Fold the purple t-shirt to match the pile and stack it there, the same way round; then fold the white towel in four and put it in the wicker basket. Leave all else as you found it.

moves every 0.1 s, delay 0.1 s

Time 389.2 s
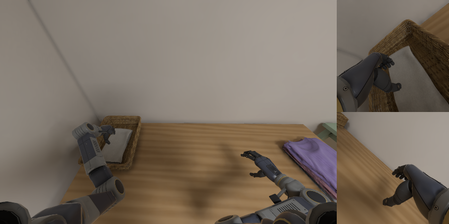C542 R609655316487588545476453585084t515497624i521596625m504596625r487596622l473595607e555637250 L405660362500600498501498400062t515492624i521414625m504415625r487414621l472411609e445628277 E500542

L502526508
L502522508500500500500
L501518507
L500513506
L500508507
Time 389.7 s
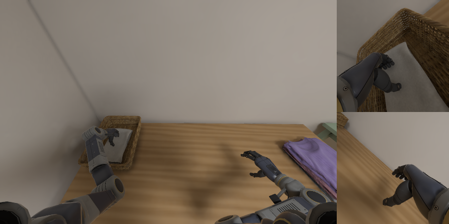C542 R609655316487588545476453585084t515497624i521596625m504596625r487596622l473595607e555637250 L406673366500600497500497400062t515492624i521414625m504415625r487414621l472411609e445628278 E500542

L500504508
L500502508
L500500508
L500500507
L500499508
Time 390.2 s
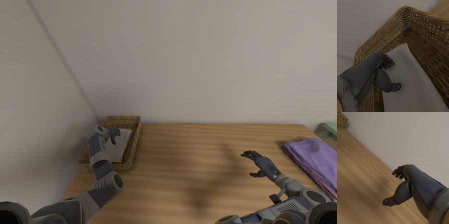C542 R609655316487588545476453585084t515497624i521596625m504596625r487596622l473595607e555637250 L406675371500600497501497400062t515492624i521414625m504415625r487414621l472411609e444626281 E500542

L500499508
L501499508e501494510
L501499508
L501499508
L500499508
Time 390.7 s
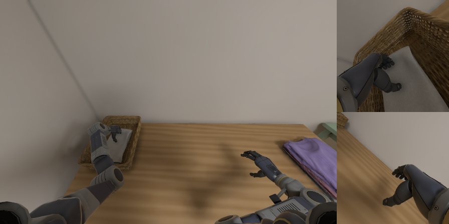C542 R609655316487588545476453585084t515497624i521596625m504596625r487596622l473595607e555637250 L407675376500600497500497400062t515492624i521414625m504415625r487414621l472411609e444623285 E500542

L500499508
L500499508
L500499508
L500500508
L501499508
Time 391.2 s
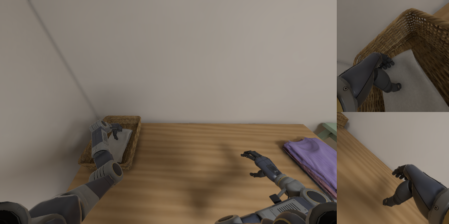C542 R609655316487588545476453585084t515497624i521596625m504596625r487596621l473595607e555637250 L407675381500600497501497400062t515492624i521414625m504415625r487414621l472411609e442620289 E500542

L501499508
L500499508
L500500508
L500499508
L500499508
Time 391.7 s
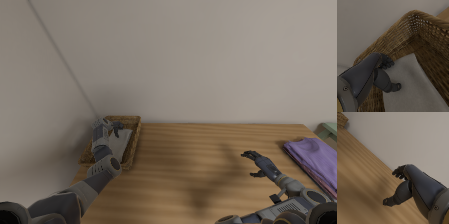C542 R609655316487588545476453585084t515497624i521596625m504596625r487596622l473595607e555637250 L407675386500600497501497400062t515492624i521414625m504415625r487414621l472411609e440616293 E500542

L501499508
L501498507
L500496505
L500492503
L500486501
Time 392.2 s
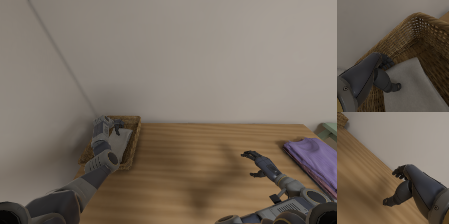C542 R609655316487588545476453585084t515497624i521596625m504596625r487596622l473595607e555637250 L407674390500600497501497400062t515492624i521414625m504415625r487414621l472411609e438612296 E500542

L500480498
L500474494
L500471493
L500481495
L500494497
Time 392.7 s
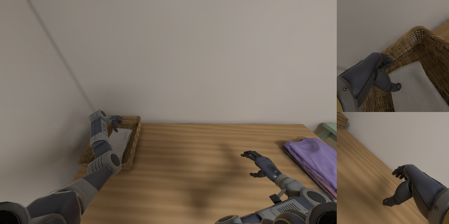C542 R609655316487588545476453585084t515497624i521596625m504596625r487596621l473595607e555637250 L407662389500600498501498400062t515492624i521414625m504415625r487414621l472411609e440613296 E500542

hold
hold
L499491495
L499483490
L499478486
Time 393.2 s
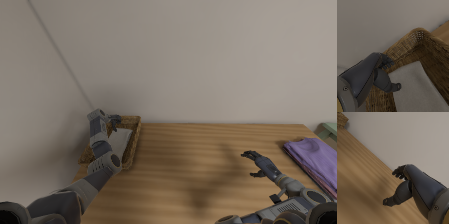C542 R609655316487588545476453585084t515497624i521596625m504596625r487596621l473595607e555637250 L407659387500600497501497400062t515492624i521414625m504415625r487414621l472411609e440614295 E500542

L498477484
L497477481500499500500
L497477479
L497479476500500499500
L497481474
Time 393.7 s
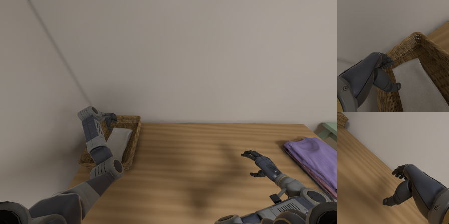C542 R609655316487588545476453585084t515497624i521596625m504596625r487596621l473595607e555637250 L405647378500600498502498400062t515492624i521414625m504415625r487414621l472411609e442618292 E500542

L497484472500500500500
L497486471501500500500
L498488471
L498491472e504506491
L498493475
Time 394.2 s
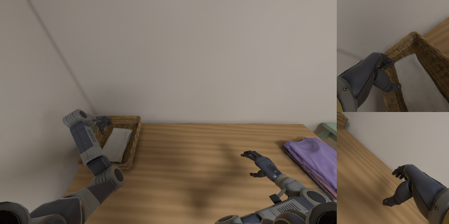C542 R609655316487588545476453585084t515497624i521596625m504596625r487596622l473595607e555637250 L404639363500600499501499400062t515492624i521414625m504415625r487414621l472411609e444623285 E500542

L499495480
L499498488500500500500
L499499495
hold
hold
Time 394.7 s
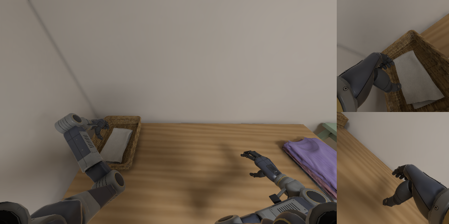C542 R609655316487588545476453585084t515497624i521596625m504596625r487596622l473595607e555637250 L404638356500600500501500400062t515492624i521414625m504415625r487414621l472411609e445626282 E500542

L502507502
L503514505
L504519506499500500500
L504521507
L505524508499500500500
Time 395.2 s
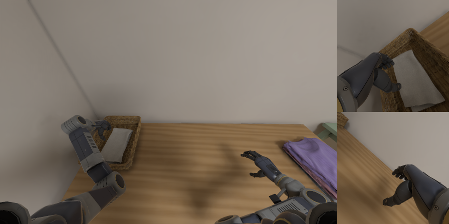C542 R609655316487588545476453585084t515497624i521596625m504596625r487596622l473595607e555637250 L405644359500600498502498400062t515492624i521414625m504415625r487414621l472411609e445626281 E500542

L505526508
L505528508
L505528508499500500500
L504528507
L503527507
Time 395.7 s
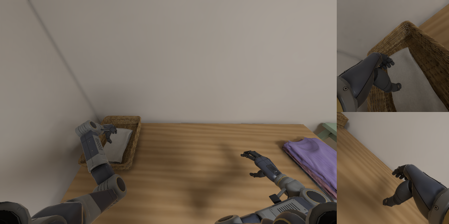C542 R609655316487588545476453585084t515497624i521596625m504596625r487596622l473595607e555637250 L408659364500600496501496400062t515492624i521414625m504415625r487414621l472411609e447628279 E500542

L503526506500500500500
L502523504499500500500
L502520503
L501516503
L501509501
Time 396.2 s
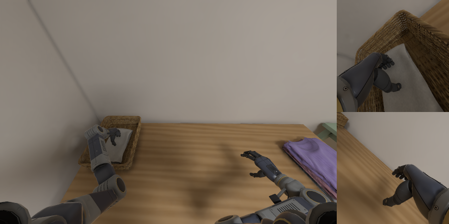C542 R609655316487588545476453585084t515497624i521596625m504596625r487596622l473595607e555637250 L409673367501600494501494400062t515492624i521414625m504415625r487414621l472411609e446628278 E500542

hold
hold
hold
L500500499
L500501499
L500502499
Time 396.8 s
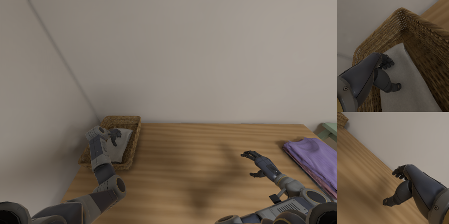C542 R609655316487588545476453585084t515497624i521596625m504596625r487596622l473595607e555637250 L409674367500600495501495400062t515492624i521414625m504415625r487414621l472411609e446628278 E500542

L500503499
L499503499
L499503499
L500503499
L500503499
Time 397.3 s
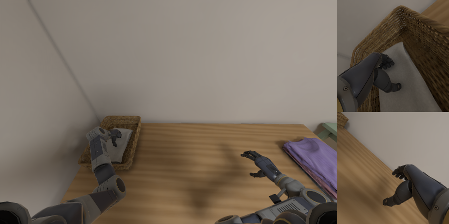C542 R609655316487588545476453585084t515497624i521596625m504596625r487596622l473595607e555637250 L409676367500600495501495400062t515492624i521414625m504415625r487414621l472411609e446628278 E500542

L500503499
L500504499
L500505499i499500500
L500505499
L500506499499501500500m500499501
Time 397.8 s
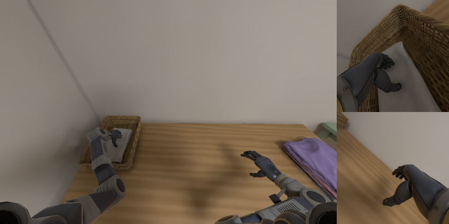C542 R609655317487588545476453585084t515497624i521596625m504596625r487596621l473595607e554637251 L409677368500600496501496400062t515492624i521415625m504415625r487414621l472411609e446628278 E500542

L500507498
L499499499499500500500
Lm501498501
Li500499500
hold
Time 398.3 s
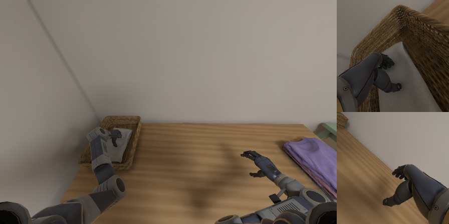C542 R609655317487588545476453585084t515497624i521596625m504596625r487596621l473595607e554637251 L409677368500600495501495400062t515492624i521415625m504415625r487414621l472411609e446628278 E500542

Li500498500
Lm500498500
L500502499
L500502501m500498500
L500502503
L500501504
L500501504
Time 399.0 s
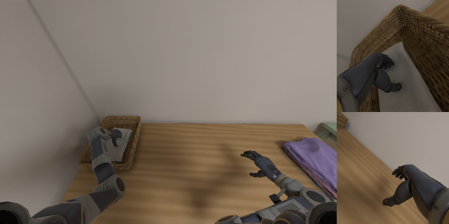C542 R609655317487588545476453585084t515497624i521596625m504596625r487596621l473595607e554637251 L409677368500600495501495400062t515492624i521415625m504415625r487414621l472411609e446627279 E500542

L501502504i500498500
L501501504
L500501504
L500502504m500497500
L500502504
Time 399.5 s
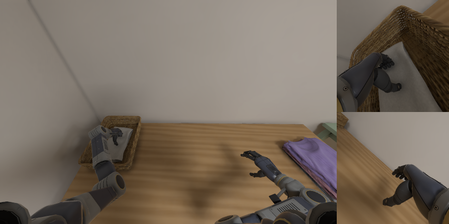C542 R609655317487588545476453585084t515497624i521596625m504596625r487596621l473595607e555637251 L409677371500600495501495400062t515492624i521415625m504415625r487414621l472411609e445626281 E500542

L500501504i500497500m500497501
L500501504
L500501504
L500502504
L500502503m499498500
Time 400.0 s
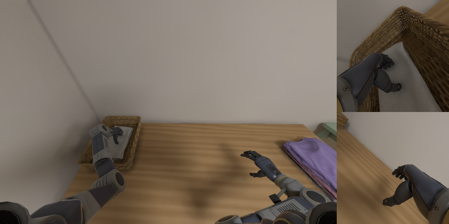C542 R609655317487588545476453585084t515497624i521596625m504596625r487596622l473595607e555637251 L409677373500600495501495400063t515492624i521414625m504414626r487414621l472411609e445625283 E500542

hold
L500501500
hold
hold
L500492499500502500500t501499500
L500483498500503500500m500499500
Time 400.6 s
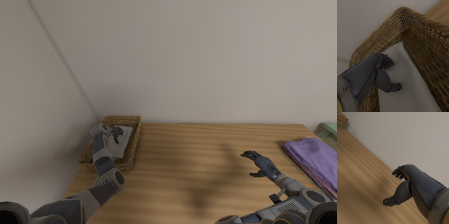C542 R609655317487588545476453585084t515497624i521596625m504596625r487596622l473595607e555637251 L409676374500600495501495400063t515492624i521414625m504414625r487414621l472411609e445624284 E500542

L500480497501505500500
L500482496501507500500t499500500i500501500m501501500
L500486493501509500500i500502500m500501500
L500488493502512500500m500501500
L500490491501514501500m500501500
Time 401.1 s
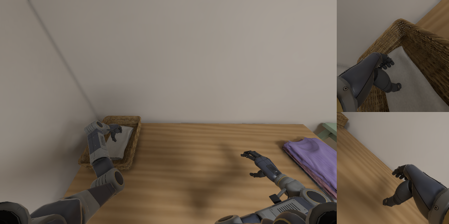C542 R609655316487588545476453585084t515497624i521596625m504596625r487596622l473595607e555637250 L410668372499600497487497401063t515491624i521414625m504414625r487414621l472411609e444625283 E500542

L499491490501515501500
L499492489501516501500
L499493487502517501500
L499493486502517501500
L499495485501517501500
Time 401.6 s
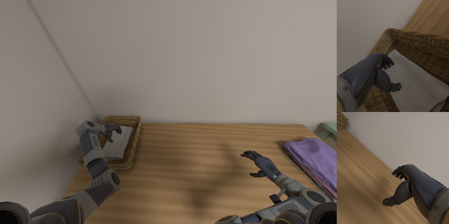C542 R609655316487588545476453585084t515497624i521596625m504596625r487596621l473595607e555637250 L409663366496600501458499409063t515491624i521414625m504414625r487414621l472411609e441625282 E500542

L499496485501518501500
L499497485501518501500
L499499486502518501500
L498500486502518500500
L498501485501517500500
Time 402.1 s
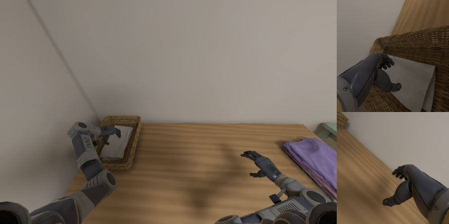C542 R609655316487588545476453585084t515497624i521596625m504596625r487596622l473595607e555637250 L409662359495600506430500429063t515491624i521414625m504414625r487414621l472411609e437625282 E500542

L499502485501517500500
L499503486502517500500
L499504487502516500500
L498505487501515500500
L498505487501515500500
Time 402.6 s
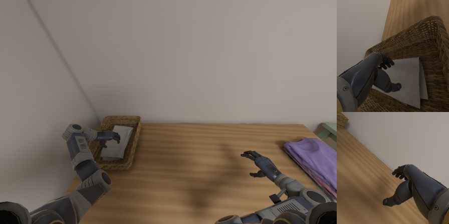C542 R609655316487588545476453585084t515497624i521596625m504596625r487596621l473595607e555637250 L408664352497599510411502454063t515491624i521414625m504414625r487414621l472411609e433624281 E500542

L498505488501514500500
L499506488501513500500
L499507489501512500500
L499507490501512500500
L499506491501510500500
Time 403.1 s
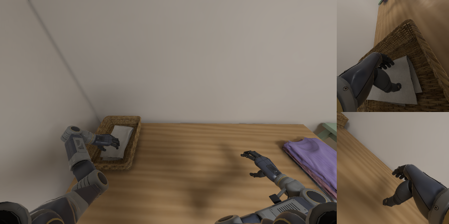C542 R609655316487588545476453585084t515497624i521596625m504596625r487596621l473595607e555637250 L407667346500599513402503479063t515491624i521414625m504414625r487414621l472411609e429623281 E500542

L499505491501508500500
L499503494501505500500
hold
hold
Ll500498499
Lt500503501i499497501m500505499r500501500
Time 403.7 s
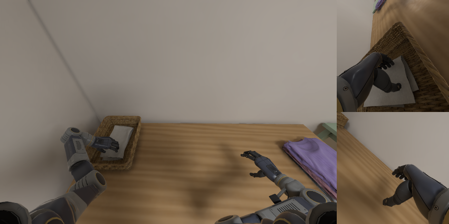C542 R609655316487588545476453585084t515497624i521596625m504596625r487596622l473595607e555637250 L407669344501599514401503489063t515491624i521414625m504414625r487414621l472411609e428623280 E500542

Lt500509501i498491501m500522490r500515496l500503501
Lt501515499i496485499m501535472r501535481l504531496
Lt501516498i496485498m502532458r502541458l507549474
Lt500512498m501518467r503527455l505538455
Li498496499r501509472l501513459
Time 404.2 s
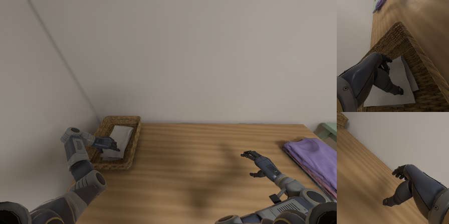C542 R609655316487588545476453585084t515497624i521596625m504596625r487596621l473595607e555637250 L407669344501599514401503489069t515509624i517396624m505454588r489457588l479457594e428623280 E500542

Lm501502493l499500478
Lm501500494r500500498l500500494
Lt500499500r500500495l501500496
L501500499499501500500t500494502i500505502
L501501498t500497501i500503501
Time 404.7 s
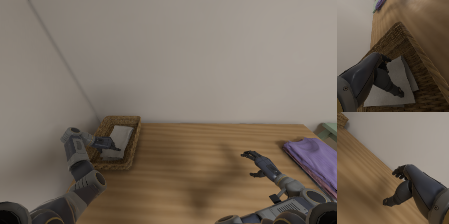C542 R609655316487588545476453585084t515497624i521596625m504596625r487596621l473595607e555637250 L407669344501599514401503489071t515512623i515395624m507456574r490460568l479461560e428623280 E500542

L500502497499501500500t500494502
L500502497499502500500t500486502i500509502m500500498r500499498l500499499
L500503497499502500500t500497500i500505501m499500500r500499500l500500501
L500503497499502500500t500498500i500506501l500500501
L500504498498502501500t500488501i500516501m500500498r500500498l500500499
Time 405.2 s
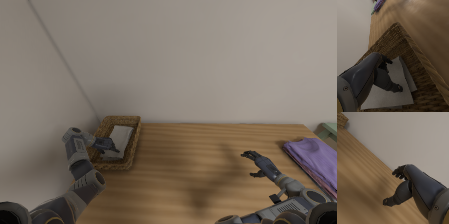C542 R609655316487588545476453585084t515497624i521596625m504596625r487596621l473595607e555637250 L407671343502599512400503492056t515501625i515404626m506456574r490459566l479461559e427622281 E500542

L501505498498502501500t500496499i500504499m500500501r500501500l501500500
L501505499499502500500t500502499i500497499m500500501
L500505499499502500500t500493500i500506500m500500499r500500499l500500499
L500506499t500499499i500502499m501500500r500499500l500500501
L500507499t500500499i500500499m500500501l500500501
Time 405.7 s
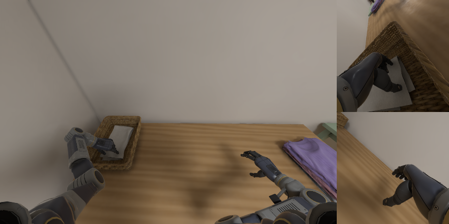C542 R609655316487588545476453585084t515497624i521596625m504596625r487596622l473595607e555637250 L407674342501600509400502495043t515493626i515414627m506456573r490460565l479461559e426621282 E500542

L500506499t500501499i500497499r500500501
L500506499t500496500i500505500m500500499l500500499
L501506499t500498500i500501500m501500500l501500500
L501505499m500500501
Lt500501500m500500501
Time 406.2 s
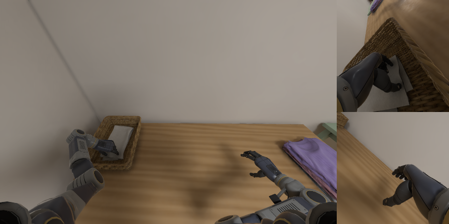C542 R609655316487588545476453585084t515497624i521596625m504596625r487596622l473595607e555637250 L407678342501600509400502495042t515492624i515415625m507456574r490460566l479461559e426621282 E500542

hold
hold
L500501499
hold
L500501499
hold
Lt501501500i500498500
L500501499
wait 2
L500502499t500497500i500504500
Lt501487499i501514499m500500497r500500498l500500498
L500501499t502477498i502523498r500500497l500500497
Lt502477497i502523497m500500497r500500497
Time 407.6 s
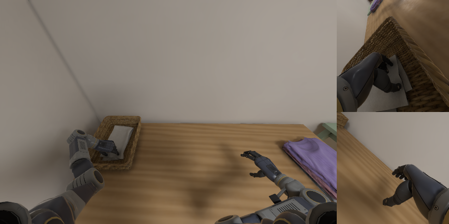C542 R609655317487588545476453585084t515497624i521596625m504596625r487596622l473595607e555637251 L407679342502600509400502496038t514490624i515417625m506456574r490460565l479461559e425621282 E500542

Lm500500497r500500497l501500497
Lt500493499i500506499m500500497r500500497
Lt500498500i500502500r500500498l500500499
Lt500505501i499495501m500500502r500500502l500500501
Lt500512502i499488502r500499504
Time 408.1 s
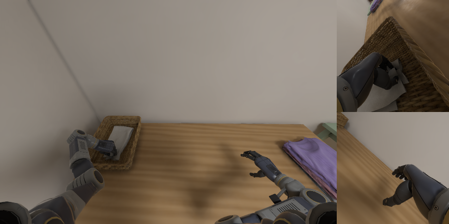C542 R609655316487588545476453585084t515497624i521596625m504596625r487596621l473595607e555637250 L407679342502600509400502496009t515470623i516436624m507456569r490460561l479461555e426621282 E500542

Lt500514502i499486502m500499503r500500504l500500502
Lt500512501i499487501m500500502l500500502
Lt500510500i499490500m500500503r500500502
Ll500500502
Lt500505500i500496500
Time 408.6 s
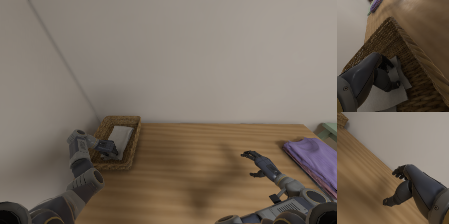C542 R609655317487588545476453585084t515497624i521596625m504596625r487596622l473595607e555637251 L407679342502600509400502496033t515486624i515420625m507456574r490460566l479461558e425621282 E500542

Lt501495500i501503500
L500502499t501483498i501514499m500500498r500500498l501500499
Lt502471494i503525495m500500497r500500497l501500497
L500501499t503468491i504530492m500500497r500500497
Lt502479494i503521494m500500497r500500497l501500497
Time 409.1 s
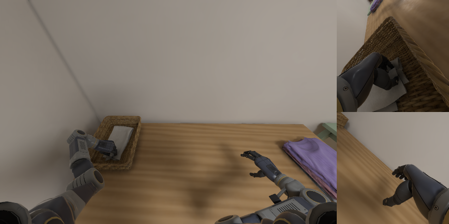C542 R609655317487588545476453585084t515497624i521596625m504596625r487596621l473595607e555637251 L407679342502600509400502495005t516467621i517437622m507456572r490460564l479461557e425621282 E500542

L500501499t501492499i500508499m500500497r500500497
L500501499t500496500i499503500m500500497r500500497l500499498
Lt500498501i499501501m500500497r500500497l500500498
Lt501499500i500501500m500500499r500500499l500500499
Lt501504501i500497501m500500502r500500502l500500502
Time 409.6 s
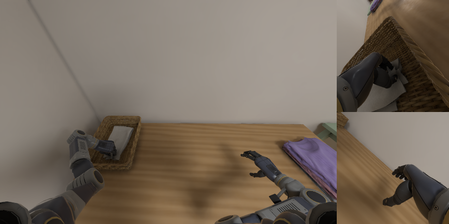C542 R609655317487588545476453585084t515497624i521596625m504596625r487596622l473595607e555637251 L407679342502600509400502495002t515464622i516439624m507456567r491460560l479461554e425621282 E500542

Lt500510502i499492502l500500503
Lt500512502i499491502r499499504
Lt500511502i499491502m500500502r499499503l500500502
Lt500510501i499492501r500499503l500500502
Lt500508501m499500502r500500502
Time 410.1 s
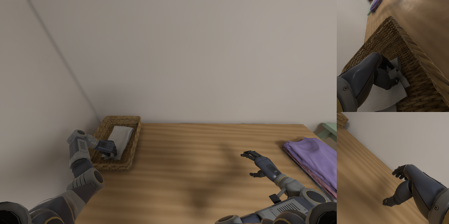C542 R609655317487588545476453585084t515497624i521596625m504596625r487596621l473595607e555637251 L407679342501600509400502495016t515474624i515432625m507456570r490459564l479461557e425621282 E500542

Li499495500m499500502l500500502
Lt501497500i500503500m500500503
L500501499t501488498i501510498m500501500r500500499l501500500
Lt502480495i502518495m500500497r500500497l501500497
Lt502478493i503521493m500500497
Lt502480493i503519493m500500497r500500497
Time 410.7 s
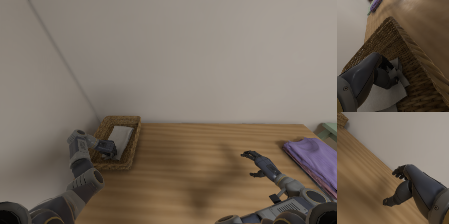C542 R609655317487588545476453585084t515497624i521596625m504596625r487596621l473595607e555637251 L407679342501600509400502495005t515468623i516438624m506457572r490459564l479461558e426621282 E500542

Lm500500497r500500497l501500498
L500501499t502484495i502514495m500500497l501499498
Lt503487496i502512496m500500497r500500497l500499498
Lt502491498i501508498m500500497l500500498
Lt502494499i501505499m500500497r500499497l500500498
